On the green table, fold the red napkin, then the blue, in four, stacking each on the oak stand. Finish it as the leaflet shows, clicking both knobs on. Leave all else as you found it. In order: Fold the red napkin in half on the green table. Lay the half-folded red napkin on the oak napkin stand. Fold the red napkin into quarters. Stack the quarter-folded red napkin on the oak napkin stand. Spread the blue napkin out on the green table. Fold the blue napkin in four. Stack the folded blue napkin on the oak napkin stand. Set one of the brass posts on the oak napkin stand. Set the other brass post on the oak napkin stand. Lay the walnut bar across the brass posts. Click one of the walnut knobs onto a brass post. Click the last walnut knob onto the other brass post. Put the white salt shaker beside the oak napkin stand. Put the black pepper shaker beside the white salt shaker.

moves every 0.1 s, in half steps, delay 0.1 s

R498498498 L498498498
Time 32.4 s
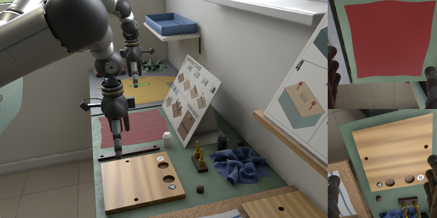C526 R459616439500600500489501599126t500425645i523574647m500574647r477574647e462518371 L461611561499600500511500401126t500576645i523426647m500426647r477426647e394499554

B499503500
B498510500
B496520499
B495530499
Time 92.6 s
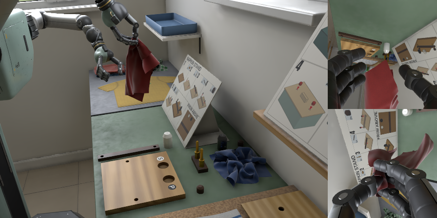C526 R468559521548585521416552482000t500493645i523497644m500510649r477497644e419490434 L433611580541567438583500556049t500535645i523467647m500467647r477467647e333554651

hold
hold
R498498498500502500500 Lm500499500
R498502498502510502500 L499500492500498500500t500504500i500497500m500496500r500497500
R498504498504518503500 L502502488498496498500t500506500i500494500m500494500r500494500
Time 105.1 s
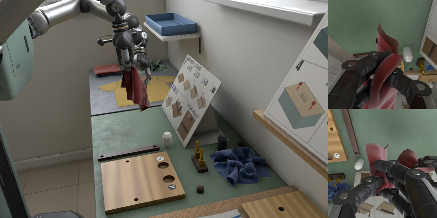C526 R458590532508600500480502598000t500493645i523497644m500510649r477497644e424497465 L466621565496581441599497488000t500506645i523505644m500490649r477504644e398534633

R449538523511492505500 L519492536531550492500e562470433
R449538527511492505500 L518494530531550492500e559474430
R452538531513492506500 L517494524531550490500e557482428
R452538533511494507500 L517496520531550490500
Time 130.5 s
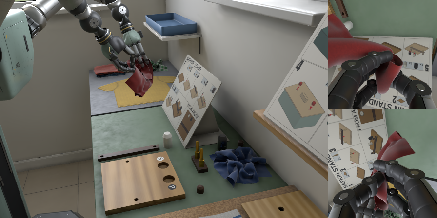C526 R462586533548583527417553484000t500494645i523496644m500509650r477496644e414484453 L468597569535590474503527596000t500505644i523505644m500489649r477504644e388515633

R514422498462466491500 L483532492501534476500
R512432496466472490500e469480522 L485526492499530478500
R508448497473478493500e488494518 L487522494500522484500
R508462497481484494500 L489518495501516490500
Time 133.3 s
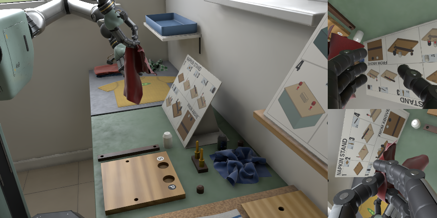C526 R467564532551585512435548441000t500494645i523496644m500509650r477496645e401475458 L460608568549576458545518587046t500533645i523469647m500469646r477469647e372536647

R507470495495490495500e514506486 L457518510500518470500
R507472493495492495500 L459518507500518472500
R507476493495492495500 L463514507499516474500
R505478495497494494500 L469510508499514476500
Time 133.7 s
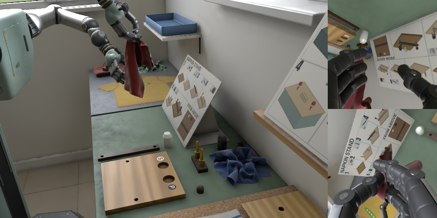C526 R469558531554583512441548435000t500494645i523496644m500509650r477496645e401475456 L452611570558564451559508580046t500533645i523469647m500469646r477469647e354549652

R503482496497496496500 L474510505500512482500
R501486496497496496500 L480508503498508488500
R501492496 L488504502499504492500
hold
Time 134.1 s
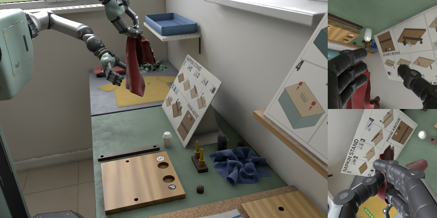C526 R470555531556582513445548432000t500494645i523496644m500509650r477496645e400474455 L447613572562556446565501576046t500533645i523469647m500469646r477469647e342554652

hold
hold
hold
hold
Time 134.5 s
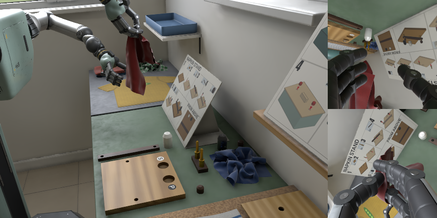C526 R470554531556582513445548432000t500494645i523496644m500509650r477496645e399474455 L447614572562556445566501575046t500533645i523469647m500469646r477469647e340555652

hold
hold
hold
hold
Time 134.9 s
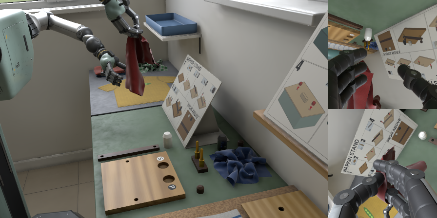C526 R470554531556582513445548432000t500494645i523496644m500509650r477496645e399474455 L447613572562556445566501575046t500533645i523469647m500469646r477469647e340555652

hold
hold
hold
hold
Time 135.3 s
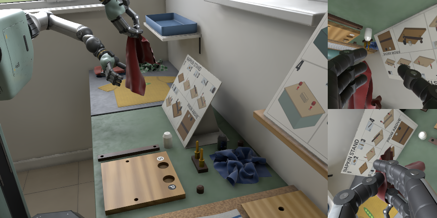C526 R470554531556582513445548432000t500494645i523496644m500509650r477496645e399474455 L447613572562556445566501575046t500533645i523469647m500469646r477469647e340555652

hold
hold
hold
hold
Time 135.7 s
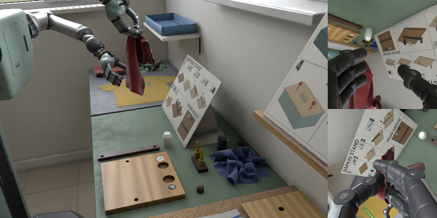C526 R470554531556582513445548432000t500494645i523496644m500509650r477496645e399474455 L447613572562556445566501575046t500533645i523469647m500469646r477469647e340555652

hold
hold
hold
hold
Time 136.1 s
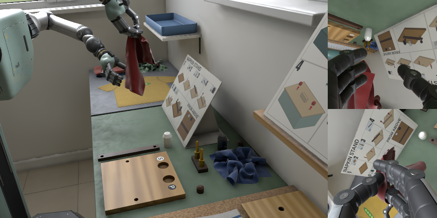C526 R470554531556582513445548432000t500494645i523496644m500509650r477496645e399474455 L447613572562556445566501575046t500533645i523469647m500469646r477469647e340555652

hold
hold
hold
hold
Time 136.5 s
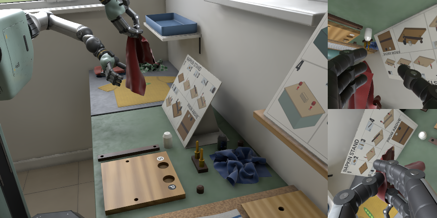C526 R470554531556582513445548432000t500494645i523496644m500509650r477496645e399474455 L447613572562556445566501575046t500533645i523469647m500469646r477469647e340555652

hold
hold
hold
hold
hold
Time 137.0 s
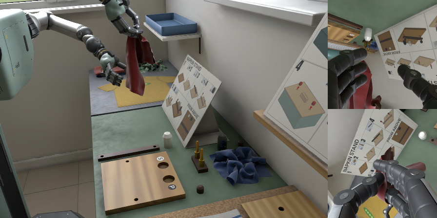C526 R470554531556582513445548432000t500494645i523496644m500509650r477496645e399474455 L447613572562556445566501575046t500533645i523469647m500469646r477469647e340555652

hold
hold
hold
hold
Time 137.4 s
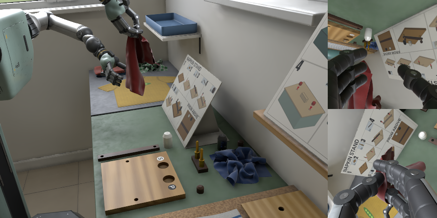C526 R470554531556582513445548432000t500494645i523496644m500509650r477496645e399474455 L447613572562556445566501575046t500533645i523469647m500469646r477469647e340555652

hold
R498508498 L497504496500502498500
R496518499500498502500 L496508497
R496530499501498504500 L496514497498502498500
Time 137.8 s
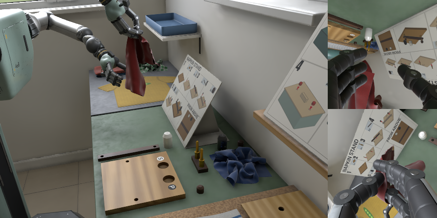C526 R470556531555582513445548432000t500494645i523496644m500509650r477496644e400474456 L446614572562555445566500575046t500533645i523469647m500469646r477469647e340555652

R498536498501500504500 L497518496496502497500
R496546499499500504500 L497524494495502495500
R494552499499500504500 L495526495497504494500
R494554499499500506500 L495528495495504495500
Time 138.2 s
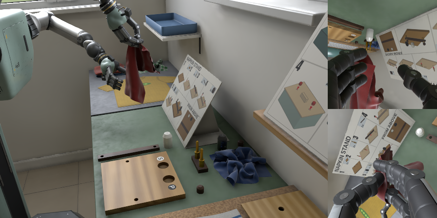C526 R470565531553584513444546431000t500494645i523496644m500509650r477496644e404477457 L446619571563552442567501574046t500533645i523469647m500469646r477469647e341555652

R494552499e520516517 L497526494495504495500
R496544501501500504500 L496522497497502496500
R496534499499500504500 L496518497497502496500
R496524499 L496512497
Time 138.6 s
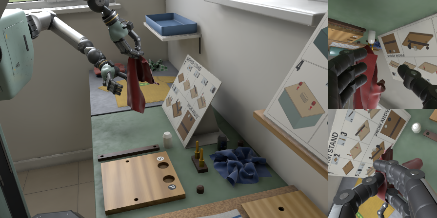C526 R469576532549586512442543431000t500494645i523496644m500509650r477496644e408480459 L446624571563548439569501572046t500533645i523469647m500469646r477469647e343555652

R496516499500500502500 L497508496498500498500
R496508497
R497502496
hold
